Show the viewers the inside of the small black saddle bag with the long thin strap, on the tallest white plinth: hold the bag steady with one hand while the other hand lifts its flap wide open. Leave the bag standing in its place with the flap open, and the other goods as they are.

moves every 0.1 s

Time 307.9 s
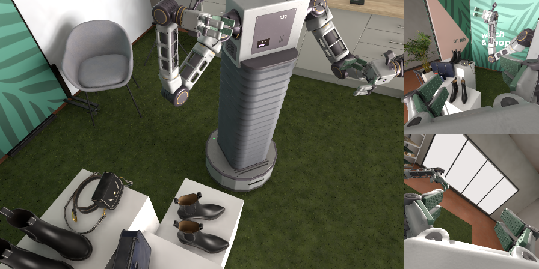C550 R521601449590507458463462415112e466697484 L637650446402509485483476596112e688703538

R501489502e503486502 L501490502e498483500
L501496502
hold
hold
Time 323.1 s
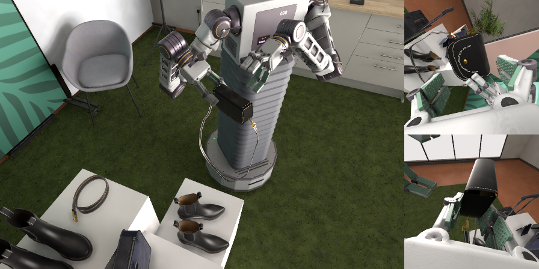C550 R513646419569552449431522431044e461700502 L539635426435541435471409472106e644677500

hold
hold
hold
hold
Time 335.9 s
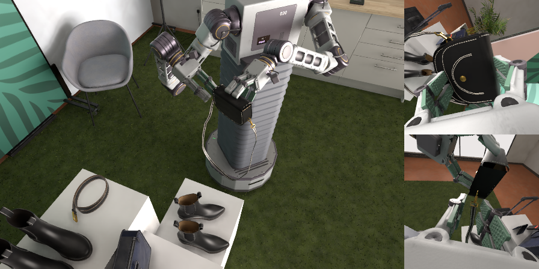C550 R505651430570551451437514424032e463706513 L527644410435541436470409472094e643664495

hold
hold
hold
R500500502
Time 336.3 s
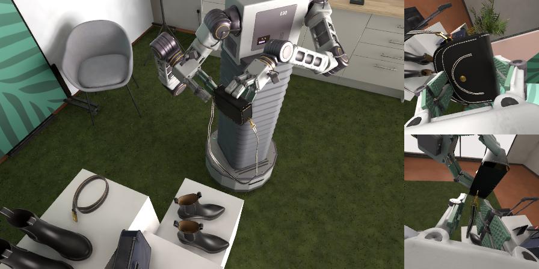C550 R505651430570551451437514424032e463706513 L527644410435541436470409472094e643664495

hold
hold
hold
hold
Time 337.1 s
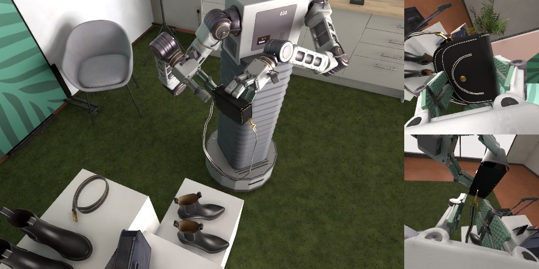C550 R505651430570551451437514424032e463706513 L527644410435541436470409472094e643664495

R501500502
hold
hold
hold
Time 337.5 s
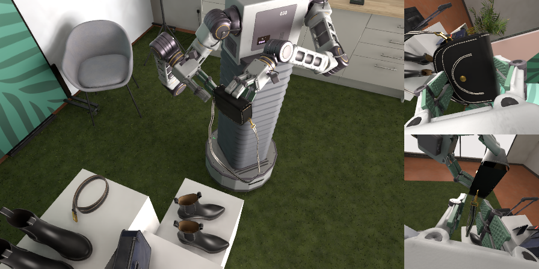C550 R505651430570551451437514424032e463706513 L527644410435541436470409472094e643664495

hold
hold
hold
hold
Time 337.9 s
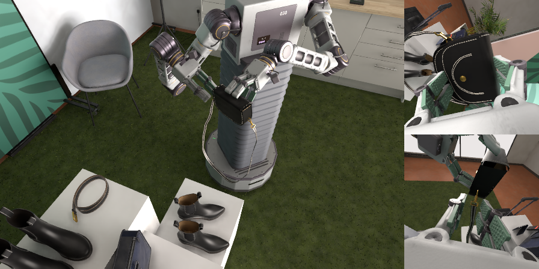C550 R505651430570551451437514424032e463706513 L527644410435541436470409472094e643664495

hold
hold
hold
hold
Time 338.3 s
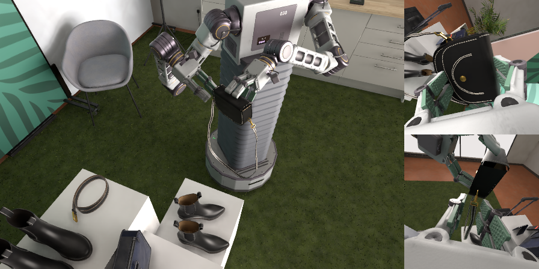C550 R505651430570551451437514424032e463706513 L527644410435541436470409472094e643664495

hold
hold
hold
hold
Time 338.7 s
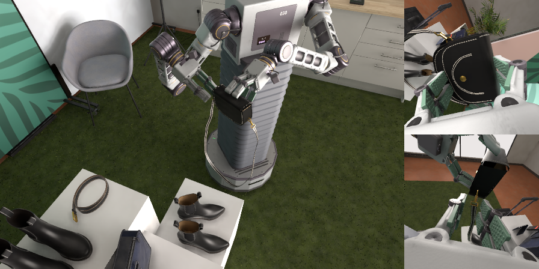C550 R505651430570551451437514424032e463706513 L527644410435541436470409472094e643664495

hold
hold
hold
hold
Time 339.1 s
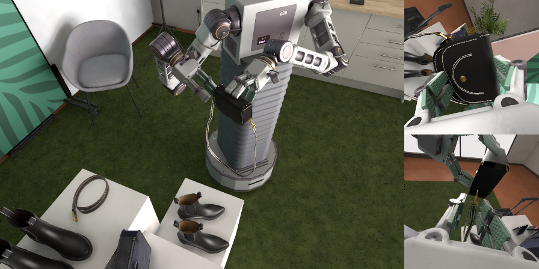C550 R505651430570551451437514424032e463706513 L527644410435541436470409472094e643664495

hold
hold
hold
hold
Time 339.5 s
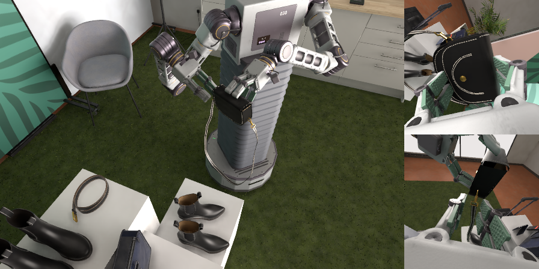C550 R505651430570551451437514424032e463706513 L527644410435541436470409472094e643664495

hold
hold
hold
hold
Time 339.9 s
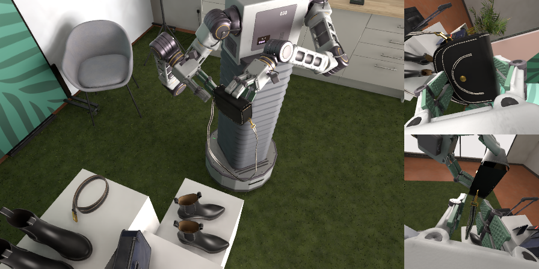C550 R505651430570551451437514424032e463706513 L527644410435541436470409472094e643664495

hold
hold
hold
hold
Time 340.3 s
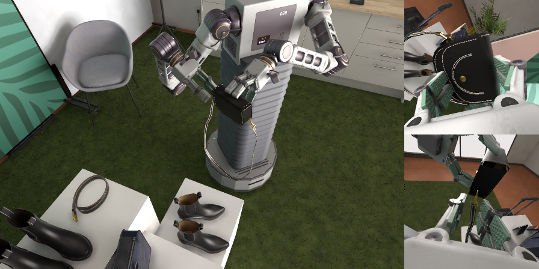C550 R505651430570551451437514424032e463706513 L527644410435541436470409472094e643664495

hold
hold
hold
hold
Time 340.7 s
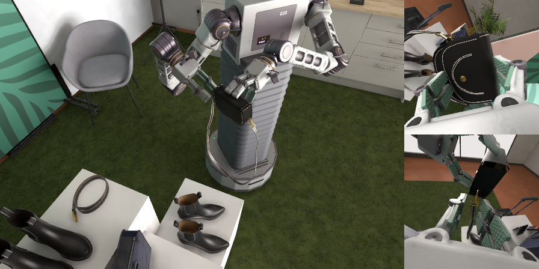C550 R505651430570551451437514424032e463706513 L527644410435541436470409472094e643664495

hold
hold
R504502499
R508503495
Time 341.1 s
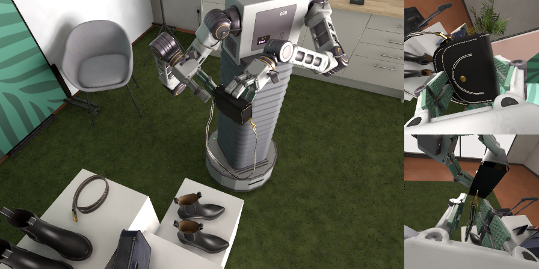C550 R505652430570551451437514424032e463706513 L527644410435541436470409472094e643664495

R509503494
R508502495
R506502497
R504501498
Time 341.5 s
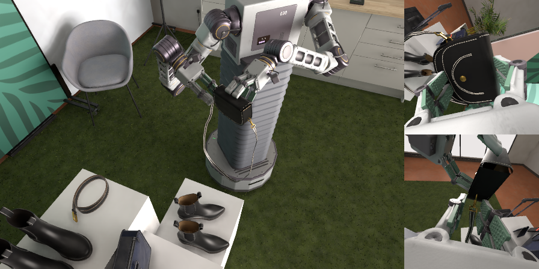C550 R508653426570551451437514424032e462705512 L527644410435541436470409472094e643664495

hold
hold
R501501503500500500468
hold
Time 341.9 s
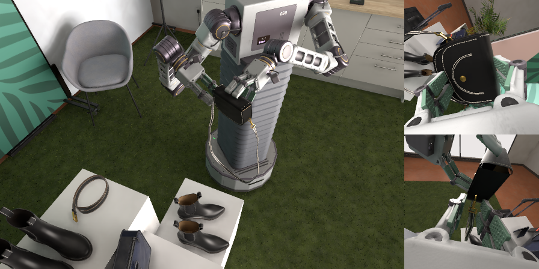C550 R509653426570551451437514424032e462705512 L527644410435541436470409472094e643664495

R501500502
hold
hold
hold
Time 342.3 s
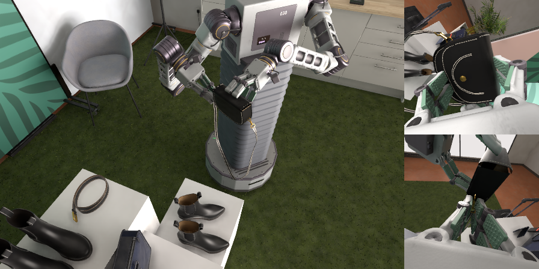C550 R509653426570551451437514424010e462705512 L527644410434541437470409472094e643664495

hold
hold
hold
hold
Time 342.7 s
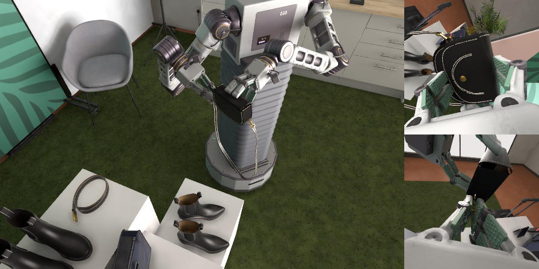C550 R509653426570551451437514424010e462705512 L527644410434541437470409472094e643664495

hold
hold
hold
R500501502499500501500
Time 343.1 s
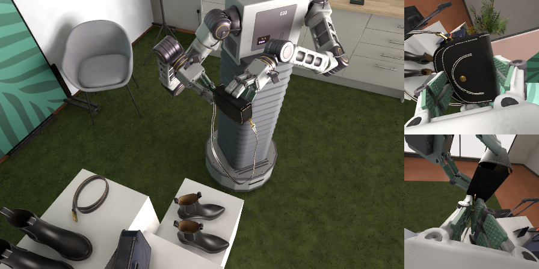C550 R509653426570551451437514424010e462705512 L527644410434541437470409472094e643664495

R499501501497500503500 L501499502500499499500
R498502500496500504500 L501498502501499498500
R497503499495500506500 L501497503502499498500
R495504497493501507500 L502497503503500498500
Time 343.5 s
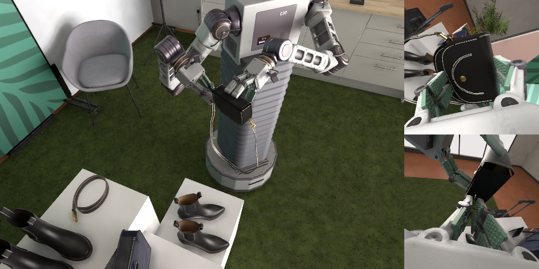C550 R508653425569552449436508423010e462705513 L527644410436543436469410471094e642663494

R495504496491500508500 L503496503504500497500
R495504496490500509500 L502496503504500496500
R495503496490500510500 L501496503504500496500
R494503495490500511500 L501496503504500497500e494483496
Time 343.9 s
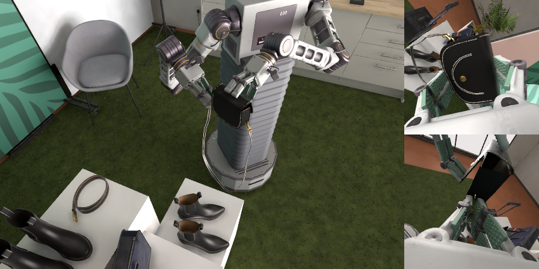C550 R505655423561553441437488424010e462705515 L527643410439551440463414465094e640658493

R494502495489500511500 L502496504504500497500e497480496
R494502495489501510500 L501496504504500497500e497478496
R495502496491501508522 L501497504504500497500e496481497
R498501498495500505500 L501498504e497488498
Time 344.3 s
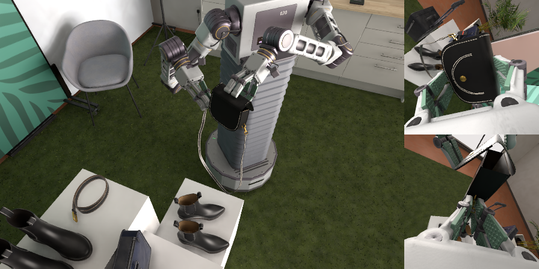C550 R503655420553553434439470427010e461706518 L528642411442558442458418460094e640650492

R500500500498500502500
hold
R501499502500500500518
R498495507
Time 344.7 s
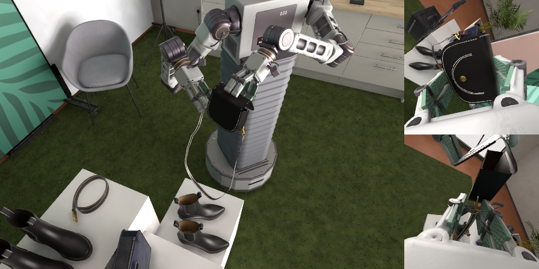C550 R502656420552553433440466427040e461706518 L528641411443558443458419459094e641649491

R496490512500501498524
R500489509502504496500
R506489501503506494500
R512492493503505495500
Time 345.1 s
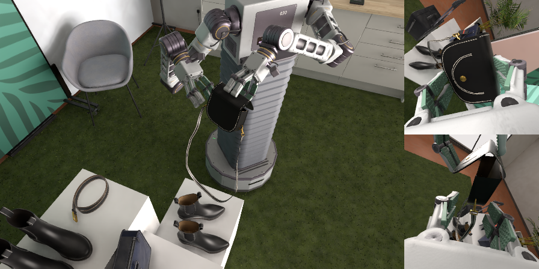C550 R502651422551552431435471430064e461705516 L528641411442559443458419459094e640649491

R514495489502503497500
R516498489501502498500
R515498490
R512498493499500500500
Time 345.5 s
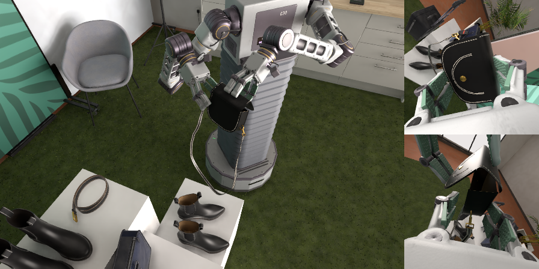C550 R508650416550552431432475432064e458701511 L528641411442559443458419459094e640649491

R507499496
R504500499
hold
hold
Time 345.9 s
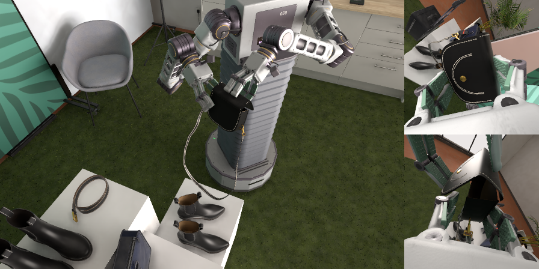C550 R510649415550551430432474432064e458700510 L528641411442559443458419459094e640649491

R500500502500500500480
hold
R501500502
hold
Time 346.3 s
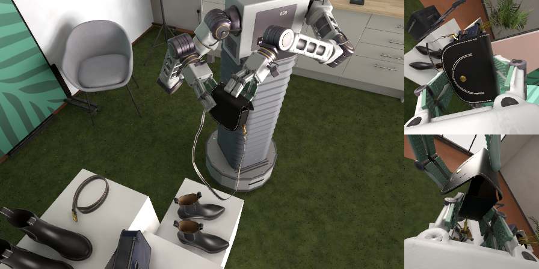C550 R510649415550551430432474432044e458700510 L528641411442559443458419459094e640649491

R501500502500500500490
R501500502500500500490
R502501502500499500490
R502501503500499501490
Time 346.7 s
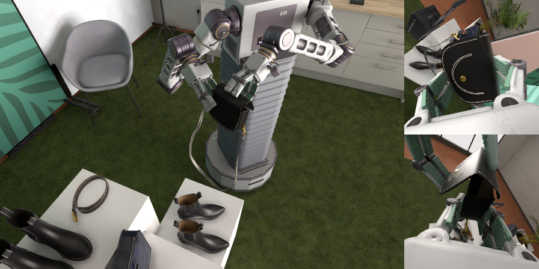C550 R509649414550551430431475432038e458700510 L528641411442559443458419459094e641650491

hold
hold
hold
hold
